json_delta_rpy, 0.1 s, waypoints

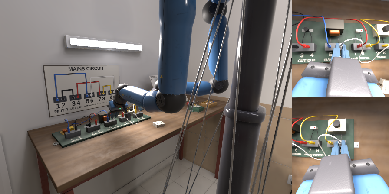R 478 -148 73, 65 0 -76, 0 -100 0, 9. L 518 69 73, 61 -23 -76, -35 -94 1, 9. Base. Camera -152 674 384, 57 -79 -22, -81 -59 1

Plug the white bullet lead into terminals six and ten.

{"right": {"position": {"x": 0.5, "y": -0.1, "z": -15.9}, "rotation": {"roll": 0.0, "pitch": 0.0, "yaw": 0.5}, "grip": 0.00}, "left": {"position": {"x": -0.4, "y": -0.5, "z": -16.4}, "rotation": {"roll": 0.5, "pitch": 0.3, "yaw": -0.1}, "grip": 0.00}, "base": {"forward": 0.4, "left": -0.3, "turn_left": 0.0}}
